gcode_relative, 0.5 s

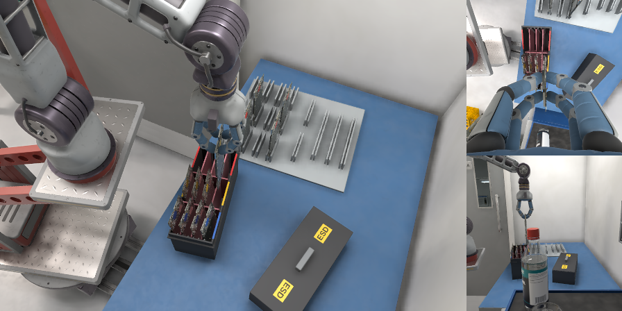R 674 -63 332, -3 1 -100, 100 -3 -3, 0, tips 18 -8 146, 18 8 146, -18 9 146, -18 -8 146. Base. Camera 763 -469 916, -8 54 -84, 99 14 0

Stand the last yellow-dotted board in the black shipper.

G91 G1 X-1.0 Y-4.3 Z-7.0 A0.0 B0.0 C0.0 S0.0
